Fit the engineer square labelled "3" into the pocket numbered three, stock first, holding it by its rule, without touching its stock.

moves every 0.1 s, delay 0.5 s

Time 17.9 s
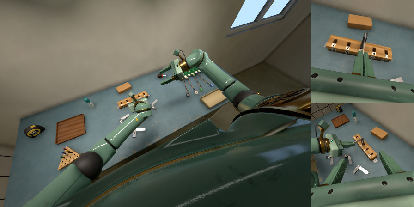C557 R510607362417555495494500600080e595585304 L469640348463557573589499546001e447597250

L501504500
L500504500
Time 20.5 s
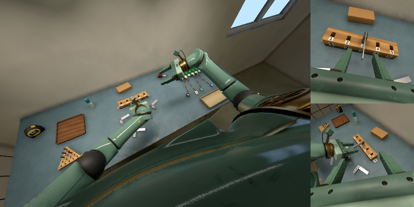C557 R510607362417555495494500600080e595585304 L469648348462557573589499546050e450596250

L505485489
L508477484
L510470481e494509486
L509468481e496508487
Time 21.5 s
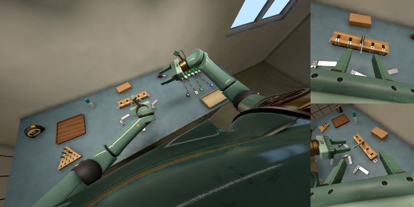C557 R510607362417555495494500600080e595585304 L474634340463557573589499546050e447601243

hold
hold
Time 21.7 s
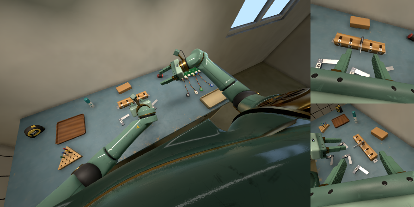C557 R510607362417555495494500600080e595585304 L475629336463557573589499546050e447602241

hold
hold
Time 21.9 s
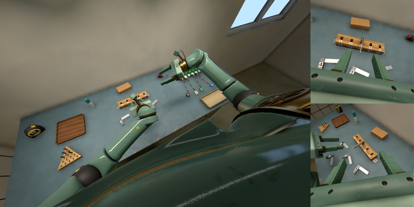C557 R510607362417555495494500600080e595585304 L475627335463557573589499546050e448603241

hold
hold
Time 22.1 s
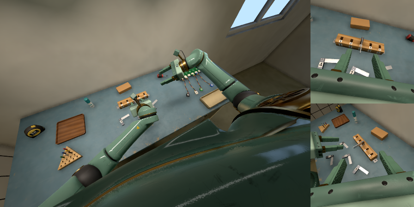C557 R510607362417555495494500600080e595585304 L476627335462557573589499546050e448603241

hold
hold
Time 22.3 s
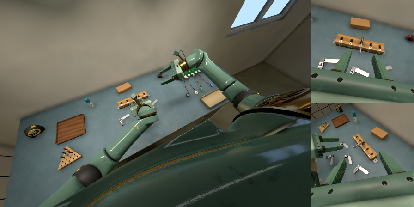C557 R510607362417555495494500600080e595585304 L476627335462557573589499546050e448602241

hold
hold
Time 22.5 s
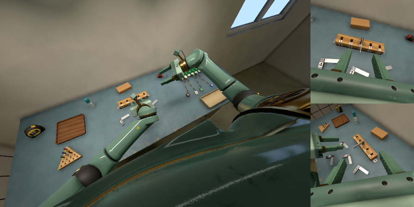C557 R510607362417555495494500600080e595585304 L476627335462557573589499546050e448602241

hold
hold
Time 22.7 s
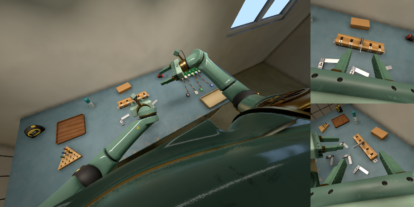C557 R510607362417555495494500600080e595585304 L476627335462557573589499546050e448602241

done
